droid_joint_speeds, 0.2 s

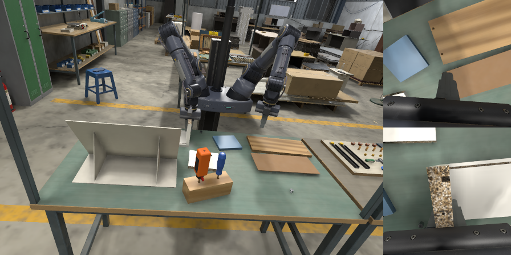R joints 15 42 17 113 -55 39 -134, 421 -204 71, 1 0 -100, -1 -100 0, 16. L joints -7 36 0 98 -26 51 -2, 482 175 164, 0 0 -100, 43 90 0, 0. Torso joints 589. Base. Camera 1475 -291 682, -87 8 -49, 4 99 11

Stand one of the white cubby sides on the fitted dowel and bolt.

[0.00, -0.01, -0.01, 0.04, -0.01, -0.02, 0.02, 1.00, 0.00, 0.00, 0.00, 0.00, 0.00, 0.00, 0.00, 1.00, 0.001, 0.000, 0.000, 0.00]
